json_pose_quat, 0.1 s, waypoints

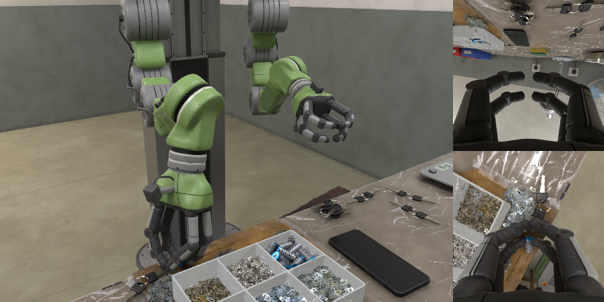R 577 -380 786, 14 -25 -96, -88 -48 0, 0, tips 18 -5 146, 18 8 146, -18 12 146, -18 -13 147. L 543 20 911, 91 -24 -35, 23 97 -9, 11, tips 18 14 131, 18 -13 131, -18 -13 131, -18 13 131. Camera 1055 -592 1185, -77 51 -38, 55 84 0
{"right": {"position": [0.577, -0.380, 0.786], "rotation": [0.073, 0.850, -0.506, 0.126], "gripper": 0.000, "thumb": [0.018, -0.005, 0.146], "index": [0.018, 0.008, 0.146], "middle": [-0.018, 0.012, 0.146], "ring": [-0.018, -0.013, 0.147]}, "left": {"position": [0.543, 0.020, 0.911], "rotation": [0.563, 0.070, 0.817, -0.100], "gripper": 0.011, "thumb": [0.018, 0.014, 0.131], "index": [0.018, -0.013, 0.131], "middle": [-0.018, -0.013, 0.131], "ring": [-0.018, 0.013, 0.131]}}

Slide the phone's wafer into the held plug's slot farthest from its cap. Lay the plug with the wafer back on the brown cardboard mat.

{"right": {"position": [0.577, -0.380, 0.784], "rotation": [0.075, 0.854, -0.499, 0.126], "thumb": [0.018, -0.003, 0.145], "index": [0.018, 0.005, 0.145], "middle": [-0.018, 0.008, 0.145], "ring": [-0.018, -0.009, 0.145]}, "left": {"position": [0.544, 0.020, 0.911], "rotation": [0.564, 0.069, 0.817, -0.099], "index": [0.018, -0.014, 0.131], "middle": [-0.018, -0.014, 0.131], "ring": [-0.018, 0.014, 0.131]}}
